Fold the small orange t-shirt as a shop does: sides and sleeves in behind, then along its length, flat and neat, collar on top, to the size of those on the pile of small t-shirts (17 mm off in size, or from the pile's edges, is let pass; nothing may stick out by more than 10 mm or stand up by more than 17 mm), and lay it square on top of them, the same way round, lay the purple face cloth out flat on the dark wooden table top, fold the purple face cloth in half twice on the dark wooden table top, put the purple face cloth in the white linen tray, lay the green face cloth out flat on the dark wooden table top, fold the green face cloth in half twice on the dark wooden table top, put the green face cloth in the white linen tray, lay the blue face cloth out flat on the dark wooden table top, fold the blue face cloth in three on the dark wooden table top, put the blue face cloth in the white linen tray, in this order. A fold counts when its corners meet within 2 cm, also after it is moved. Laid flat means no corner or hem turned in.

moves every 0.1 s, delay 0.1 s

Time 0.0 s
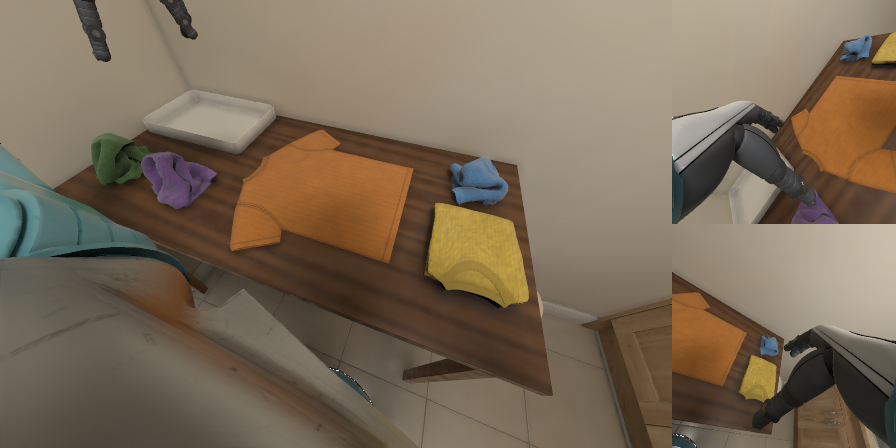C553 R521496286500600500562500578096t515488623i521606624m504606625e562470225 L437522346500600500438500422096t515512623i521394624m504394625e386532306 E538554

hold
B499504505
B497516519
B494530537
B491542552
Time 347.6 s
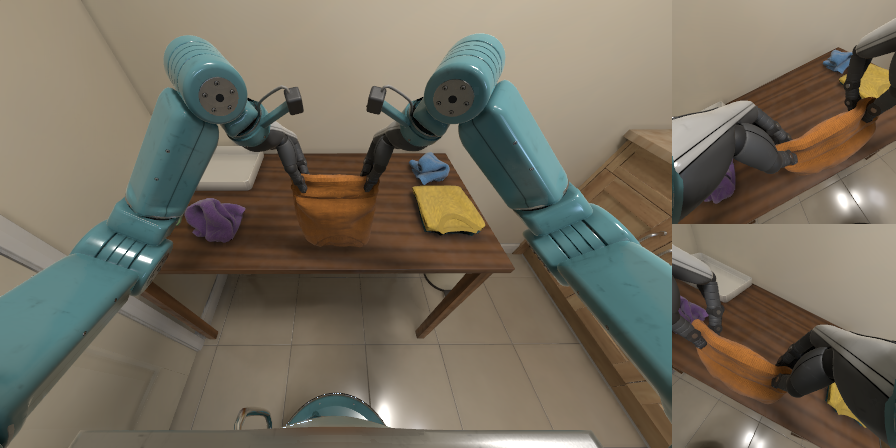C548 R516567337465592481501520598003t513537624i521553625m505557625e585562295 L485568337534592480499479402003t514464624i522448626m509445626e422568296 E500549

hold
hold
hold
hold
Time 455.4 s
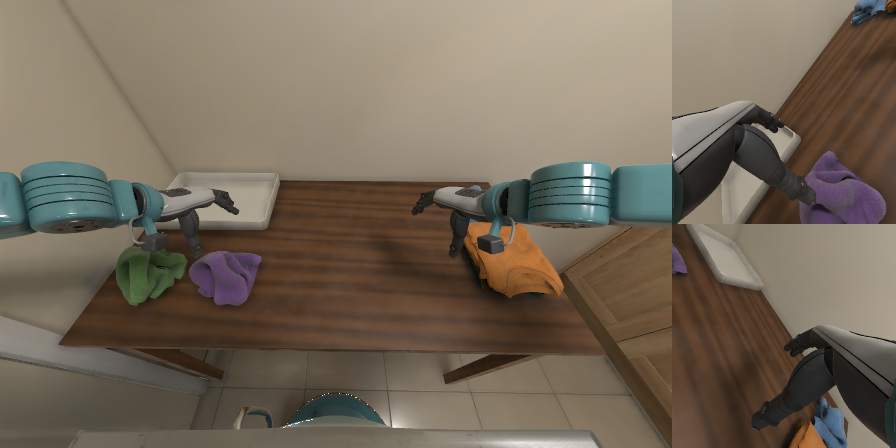C548 R552589324497600508460491591096t516488623i521605624m504606625e624519264 L437589326503600508464509407096t515512623i521396625m504394625e370525258 E500549

Re500502500 Le497518498
Le498517497
Le499517498
Le498514498
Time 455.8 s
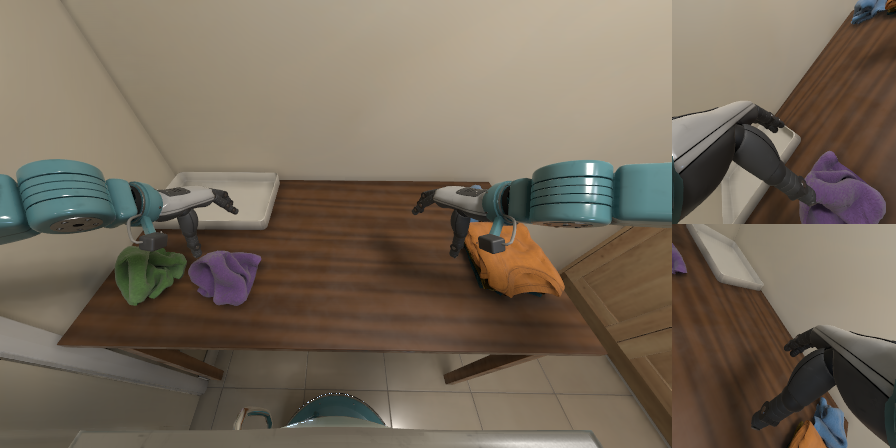C548 R552588324497600508460491591096t516488623i521605624m504606625e624519263 L437588326503600508464509407096t515512623i521396625m504394625e369532256 E500549

Le500515499
Le499515498
Le500513499
Le500512499
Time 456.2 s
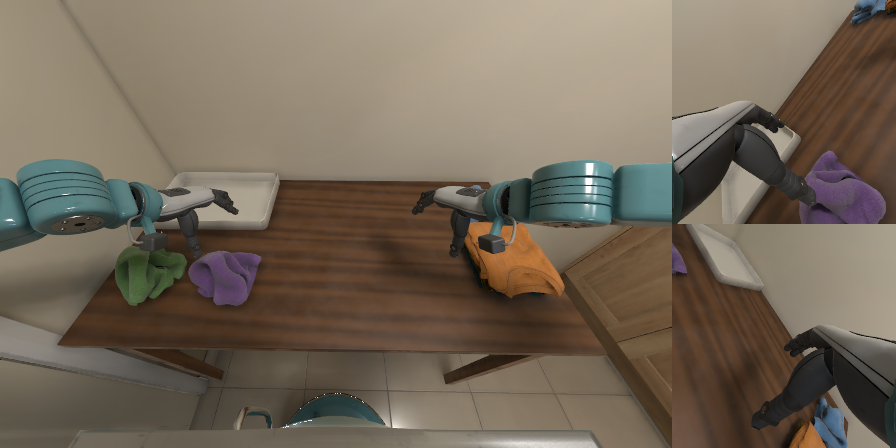C548 R552589324497600508460491591096t516488623i521605624m504606625e624519264 L437589326503600508464509407096t515512623i521396625m504394625e368539256 E500549

Le500513499
Le501515499
Le501515499
Le501514499
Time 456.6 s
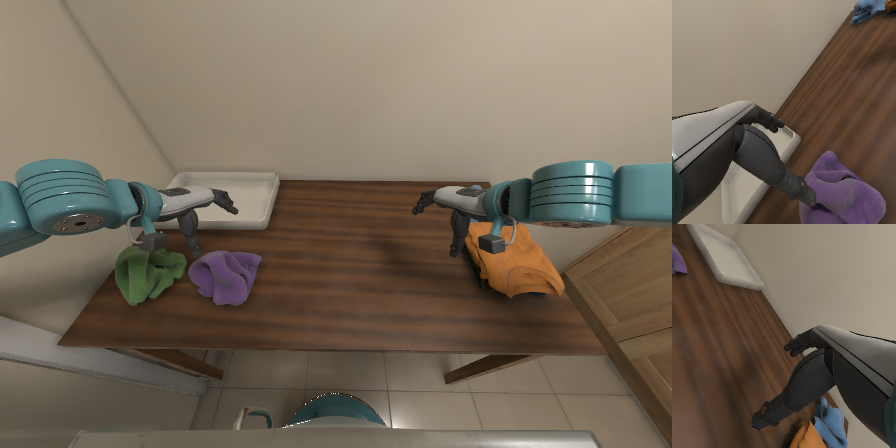C548 R552589324497600508460491591096t516488623i521605624m504606625e624519263 L437589326503600508464509407096t515512623i521396625m504394625e368545255 E500549

Le502515500
Le503518500
Le503518499
Le505520500
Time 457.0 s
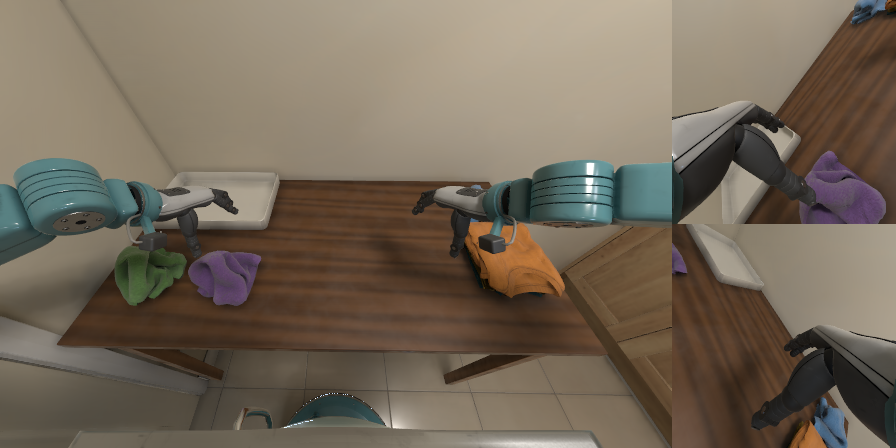C548 R552588324497600508460491591096t516488623i521605624m504606625e624519263 L437589326503600508464509407096t515512623i521396625m504394625e369552255 E500549

Le506524500
Le508527500
Le511529501
Le513532501
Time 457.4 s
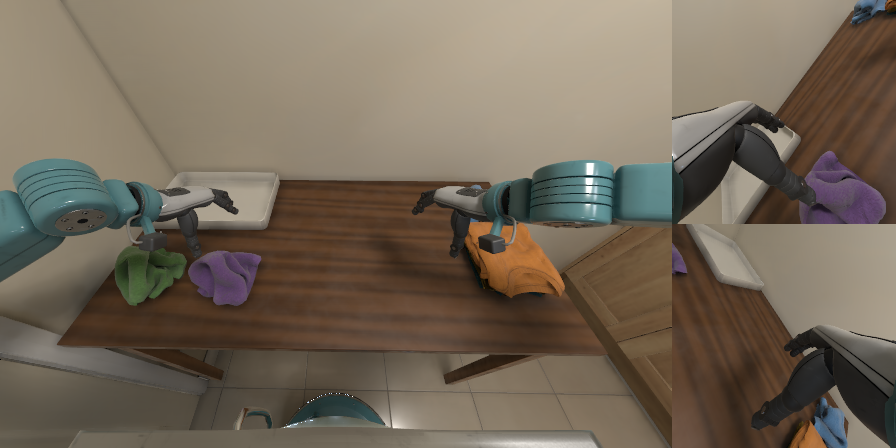C548 R552589324497600508460491591096t516488623i521605624m504606625e624519263 L437589326503600508464509407096t515512623i521396625m504394625e372562255 E500549

Le516533502
hold
Le505509501
hold
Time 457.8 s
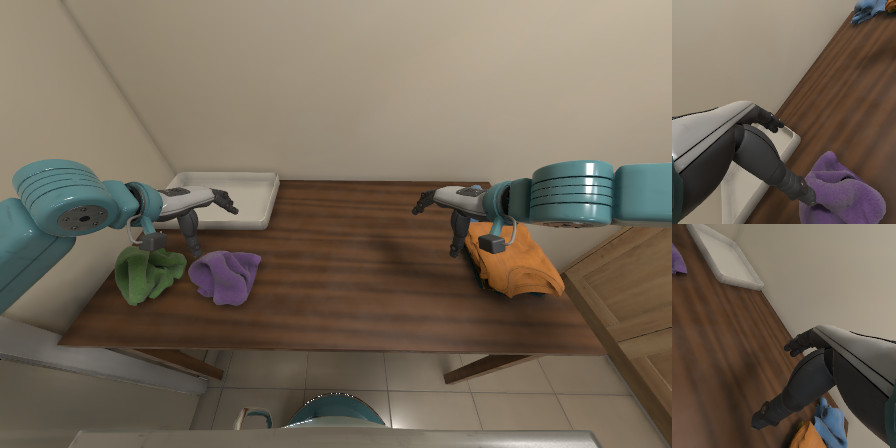C548 R552588324497600508460491591096t516488623i521605624m504606625e624519263 L437589326503600508465509407096t515512623i521396625m504394625e377571255 E500549

hold
hold
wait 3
Re501504500
Re505513498
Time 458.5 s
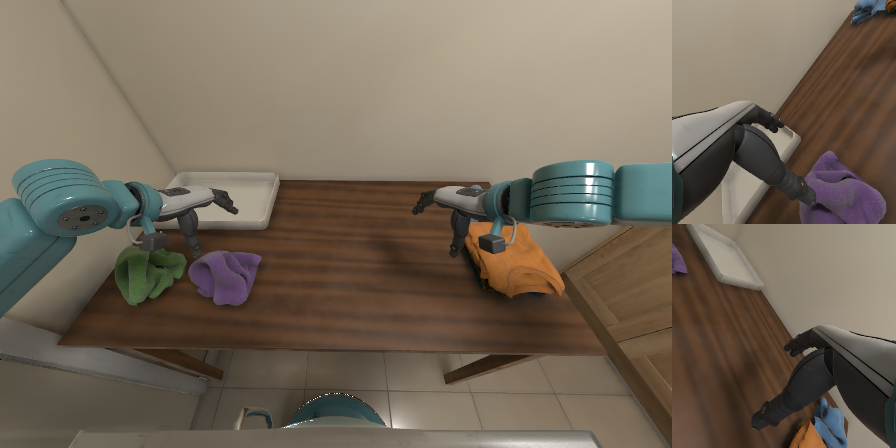C548 R552588324497600508460491591096t516488623i521605624m504606625e624519263 L437588326503600508464509407096t515512623i521396625m504394625e377571255 E500549

Re506521498
Re506524498
Re505523498 Le500502501
Re503522498
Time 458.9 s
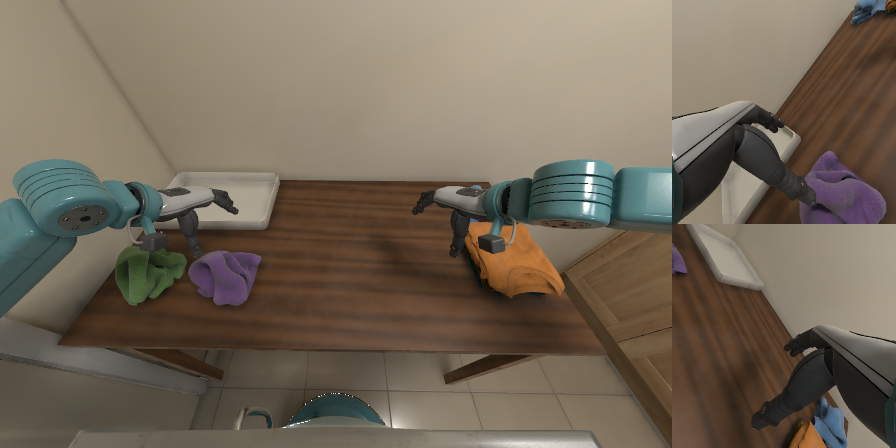C548 R552588324497600508460491591096t516488623i521606624m504606625e626528262 L437588326503600508464509407096t515512623i521396625m504394625e377572255 E500549

Re504520497
Re502520498
Re502519498
Re500519499
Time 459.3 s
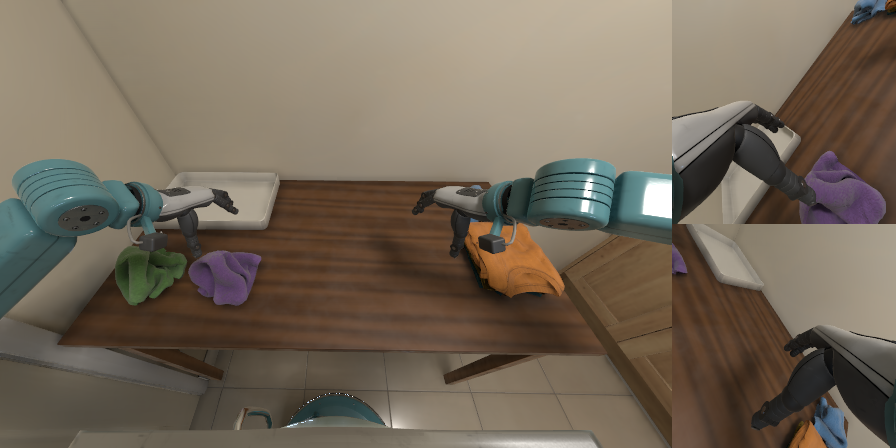C548 R552589324497600508460491591096t516488623i521606624m504606625e627537262 L437589326503600508464509407096t515512623i521396625m504394625e377572255 E500549

Re501519498
Re499519499
Re500519498
Re498519499
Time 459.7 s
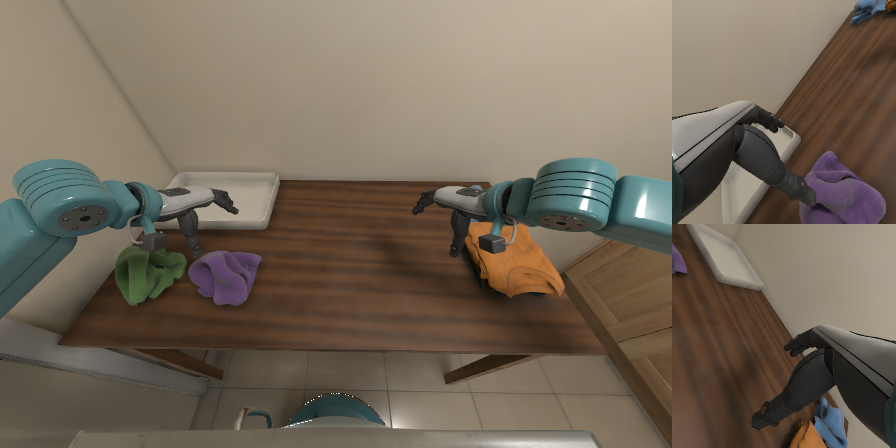C548 R552588324497600508460491591096t516488623i521606624m504606625e627544261 L437589326503600508464509407096t515512623i521396625m504394625e377572255 E500549

Re497520499
Re497521499
Re496522499
Re496518499
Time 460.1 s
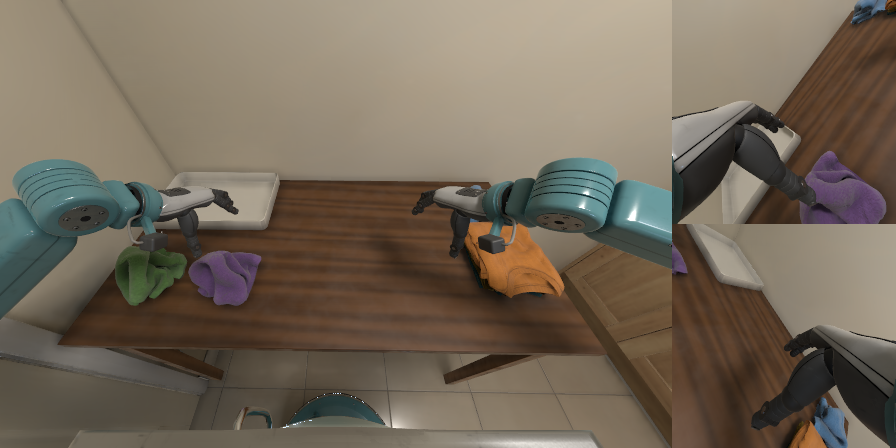C548 R552589324497600508460491591096t516488623i521606624m504606625e627551261 L437589326503600508464509407096t515512623i521396625m504394625e377572255 E500549

hold
hold
hold
hold
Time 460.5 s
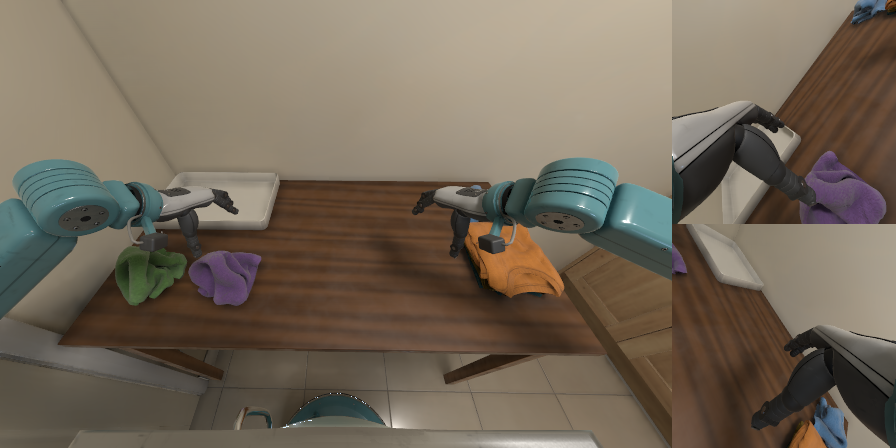C548 R552589324497600508460491591096t516488623i521606624m504606625e626555260 L437589326503600508464509407096t515512623i521396625m504394625e377572255 E500549

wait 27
R499500500t500502501i500499501
R491502499501497501500t500512502i500489502m500494500
R481505497502494501500t500517501i500484501m500488500
R470509495502490502500i500487500m500488500
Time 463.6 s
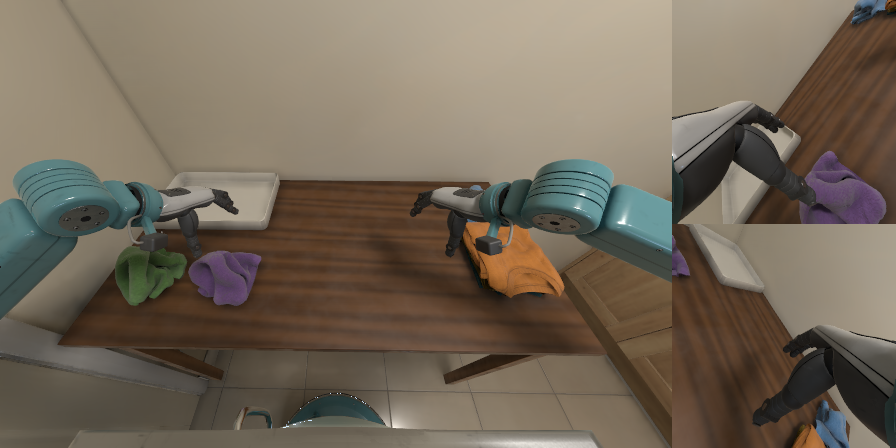C548 R550589324496599509457490590091t516495625i521598626m504603625e625556261 L437589326503600508464509407096t515512623i521396625m504394625e377572255 E500549

R462511494503487503500t499510500i500491500m500488500
R458512494504486503500t499506500i500495500m500488500
R457512494504486503500t500506500i500495500m500494500
R457513494503486503500i500496500m500495500
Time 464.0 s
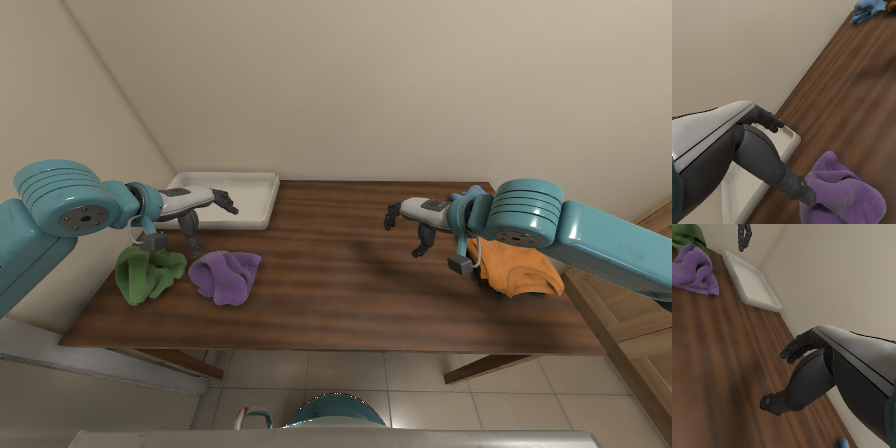C548 R532594322490599513440484578062t515509624i521585625m504586625e617565268 L437589326503600508464509407096t515512623i521396625m504394625e377572255 E500549

R457514494503486504500t500504500m500499500
R457514494504485504500t501514499i500491499m500495499
R458515494504486504500t500502500i500498500m500499500
R459515494504487504500t500496500i500502500m500499500
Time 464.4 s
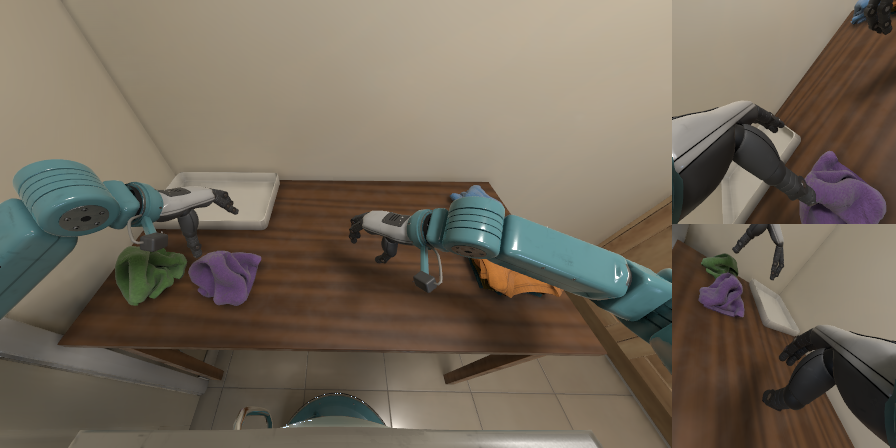C548 R516599320483597515428478565048t516517624i521579625m504583625e610571273 L437589326503600508464509407096t515512623i521396625m504394625e377572255 E500549

R459515494503488504500
R459516494503489505500
R459517494503490506500e475515508
R459517494503490506500
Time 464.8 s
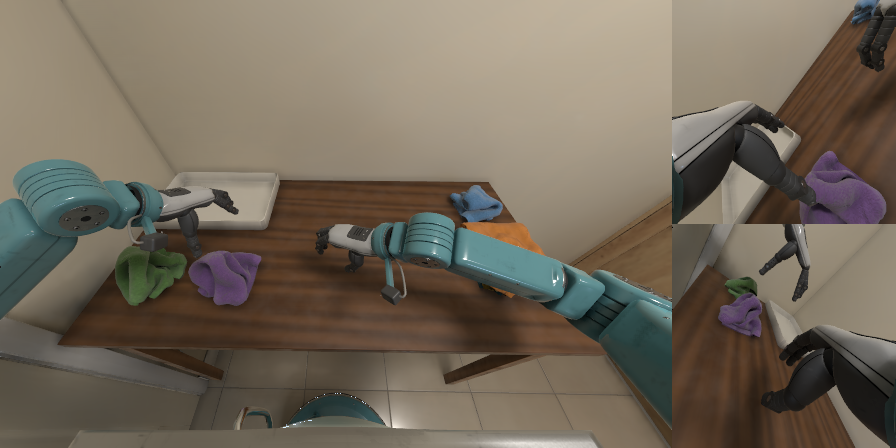C548 R496607317473595515419469550057t515511624i521583625m504583625e597580278 L437589326503600508464509407096t515512623i521396625m504394625e377572255 E500549

R459517495503490506500
R459518495503491506500
R460518494503491506500
R460519494503491506500
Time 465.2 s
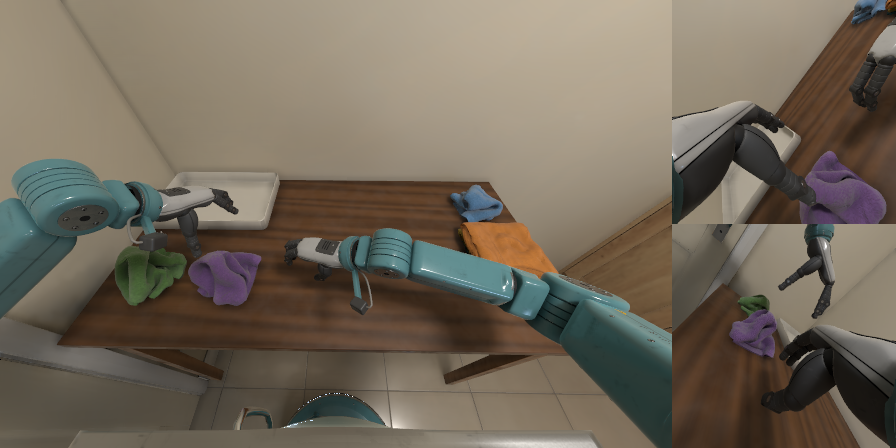C548 R478614315463592515416460537057t515511624i521583625m504583625e586585280 L437588326503600508464509407096t515512623i521396625m504394625e377572255 E500549

R462519495503491506500
R468516496502492505500
R477511497502494503500
R488505499
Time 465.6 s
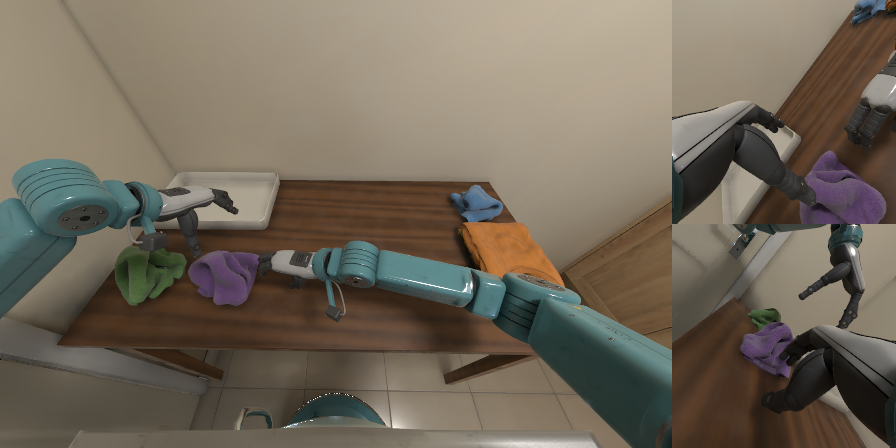C548 R464621313456589513415454525057t515511624i521583625m504583625e576587283 L437588326503600508464509407096t515512623i521396625m504394625e377572255 E500549

R496502499500499501500
hold
hold
hold
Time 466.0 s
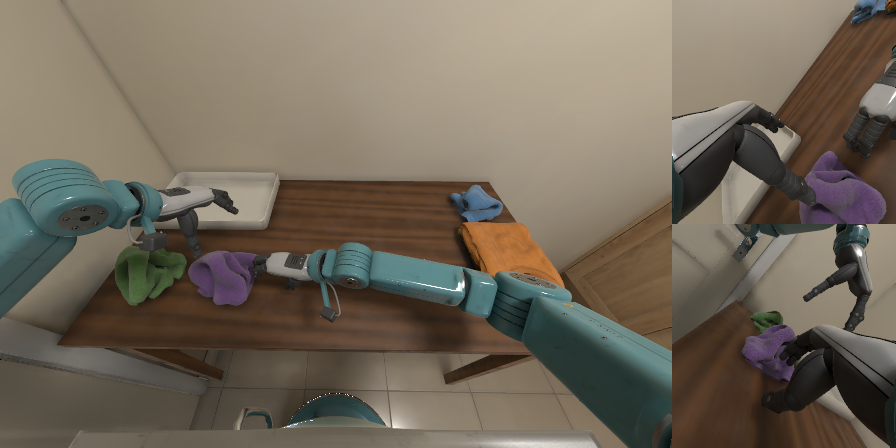C548 R463621313455588513415453525057t515511624i521583625m504583625e575587283 L437589326503600508464509407096t515512623i521396625m504394625e377572255 E500549

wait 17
L498502499500503500500t500493501i500503501m500504500
L495506498500506500500t500487501i500509500m500509500
L491510497499510501500t500485501i500511500m500512500
L490514496499513501500t500487500i500510499m500512500
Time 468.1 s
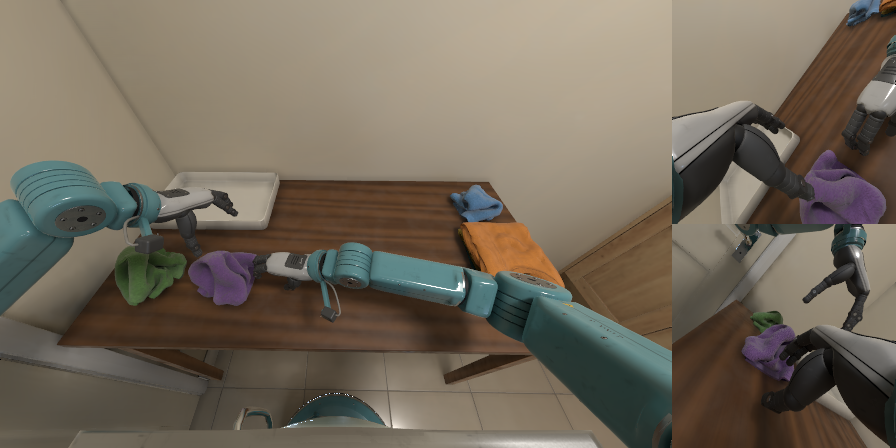C548 R463621313455588513415453525057t515511624i521583625m504583625e575587283 L436590326503600508459509409085t515502624i521403626m505400625e375570252 E500549

L490517496499514501500t500495500i500509500m500512500
L491519496499514500500t500496500i500506500m500505500
L492521497499514500500i500501500m499500500
L493522497499514501500t500491500i500503500m499500500
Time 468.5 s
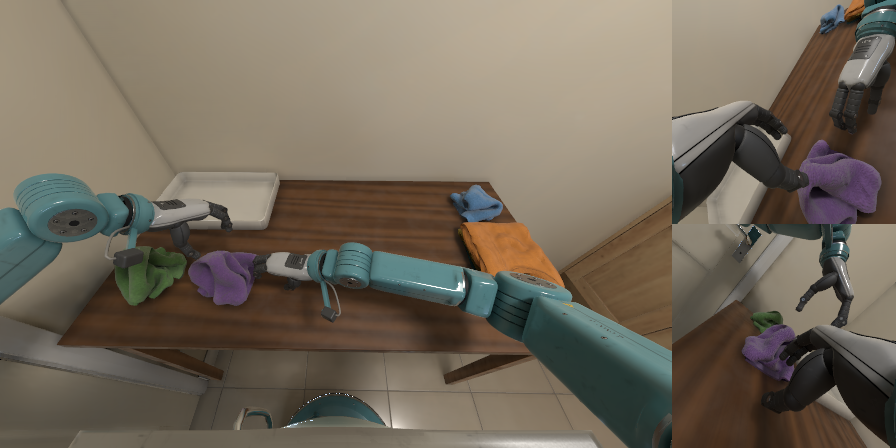C548 R463621313455588513415453525057t515511624i521583625m504583625e575587283 L432597324504600506442507419066t515493624i521414625m505412625e372568247 E500549

L495523498499514501500t500499500i500501500m500503500
L496525498499514501500t500495500i500505500m500503500
L497527498499512500500t500503500i501500500
L498529498500510500500i500499500
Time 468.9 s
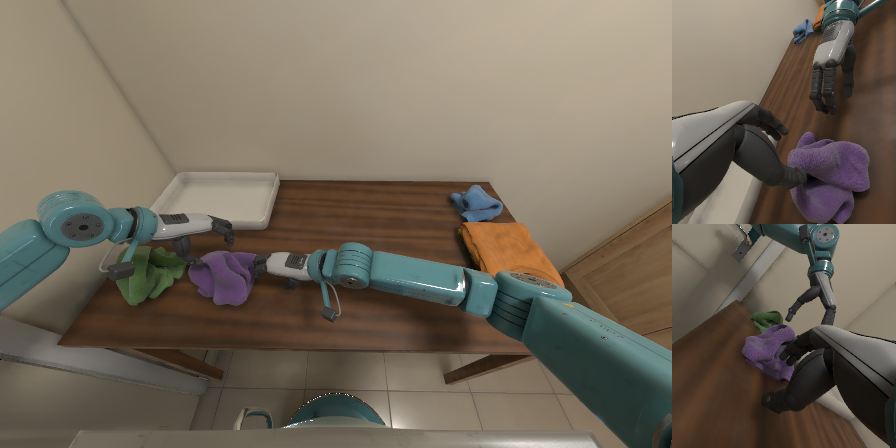C548 R463621313455588513415453525057t515511624i521583625m504583625e575587283 L430607323504600504427505432059t515489624i521416625m504414625e373569245 E500549

L498525499500508500500i500498500
L499519500500506500500
L499511500
hold
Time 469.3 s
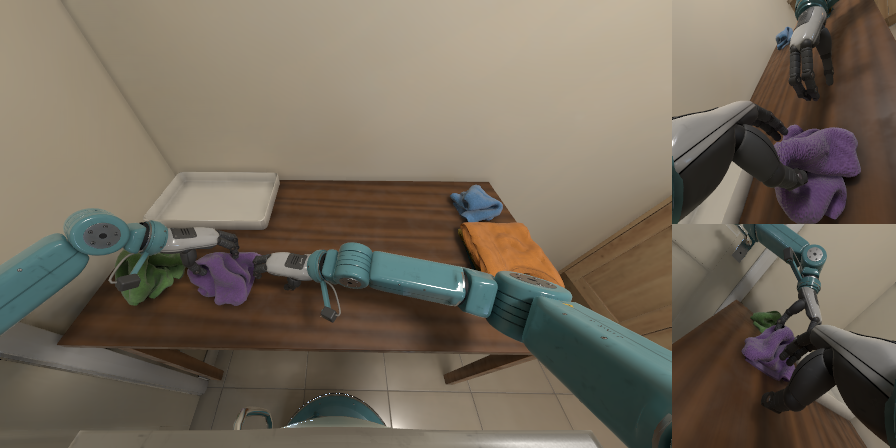C548 R463621313455588513415453525057t515511624i521583625m504583625e575587283 L429617322504600503420505441062t515491624i521415625m504414625e374572245 E500549

hold
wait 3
L501499500
hold
L501500500
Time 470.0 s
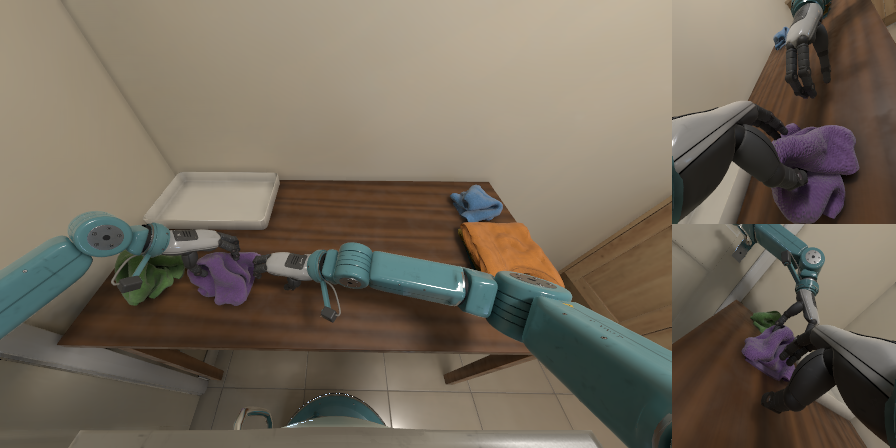C548 R463621313455588513415453525057t515511624i521583625m504583625e575587283 L429617322504600503420505440062t515491624i521415625m504414625e374572245 E500549

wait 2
Lt500497500i500503500m500503500
Lt500495500m500502500
L500501500t501483498i500511499m500505499
Lt500497500i500503500m500502500
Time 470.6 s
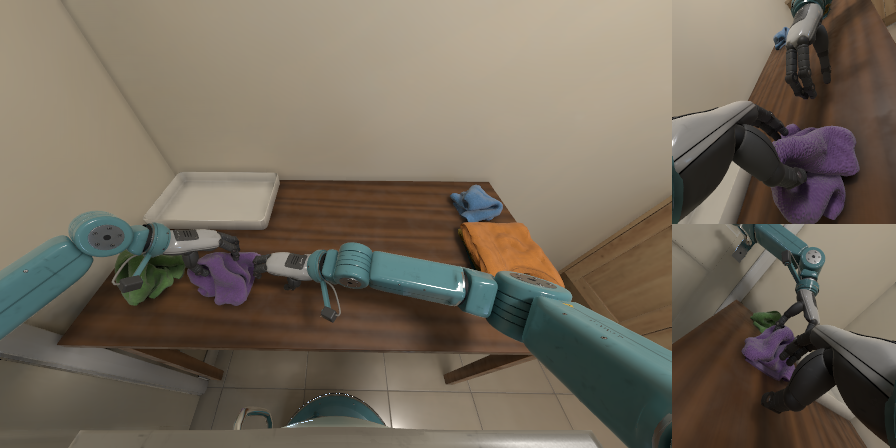C548 R463621313455588513415453525057t515511624i521583625m504583625e575587283 L430617322504600503420505440056t515488624i521417625m504416625e374573245 E500549

Lt500488498i500509499m500507499
Lt501484497i500512498m500509499
L500501500t501481496i500514498m500509499
Lt502477493i499517496m500511498
